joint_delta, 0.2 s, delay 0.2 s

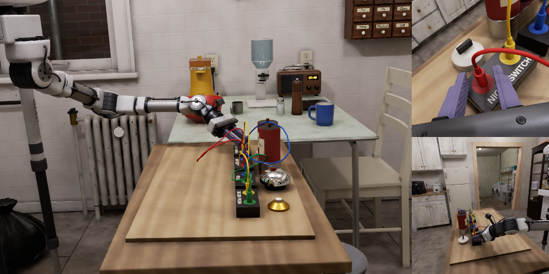R joints -76 62 85 82 -101 -40 47, 880 205 64, 75 -46 -48, -52 -85 0, 34. Torso joints 627. Camera 1022 -1301 496, -17 95 -26, 99 16 -4

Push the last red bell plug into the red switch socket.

R472507504528504486486500
